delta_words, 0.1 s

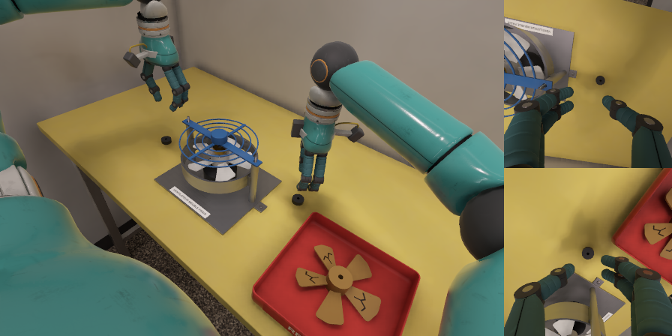R 138 401 416, 0 100 0, -2 0 -100, 38, tips 0 -28 146, 12 27 146, -12 27 147. L -180 337 588, 1 100 0, -85 1 52, 41, tips 0 30 146, 12 -29 147, -12 -29 147. Base. Camera 488, 4 68 73, 100 -7 0

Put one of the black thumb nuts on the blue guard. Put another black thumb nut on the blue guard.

R left 1 down 13 ccw 3t500500500i500500500m500500500 L left 21 down 37 away 17 ccw 16t500500500i500500500m500500500
